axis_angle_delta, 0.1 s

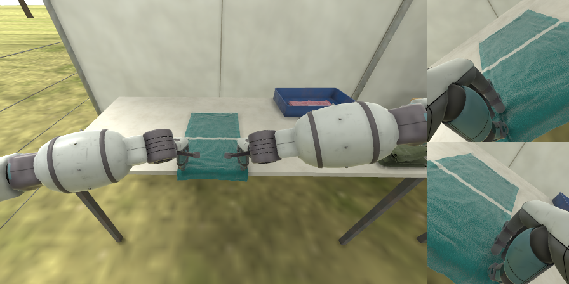R 734 -119 39, 11 0 -99, 99 0 11, 16, tips 21 40 153, 30 76 154, 6 77 154. L 735 125 39, 11 0 -99, -99 0 -11, 16, tips 21 -40 153, 30 -76 155, 5 -76 155. Base. Head 0 39. Camera 235 0 555, 78 0 -63, 0 -100 0

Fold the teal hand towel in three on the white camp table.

right position: -0.5 -0.2 0.6; rotation: 0.00 -1.00 0.00 4.0; gripper: 1.9; thumb: 0.0 -0.2 0.0; index: 0.0 0.1 0.0; middle: 0.0 0.0 0.0
left position: -0.5 0.4 0.5; rotation: 0.00 -1.00 0.00 4.0; gripper: 1.8; thumb: 0.0 0.0 0.0; index: 0.0 0.0 0.0; middle: 0.0 -0.2 0.0
base: 0.0 0.0 0.0
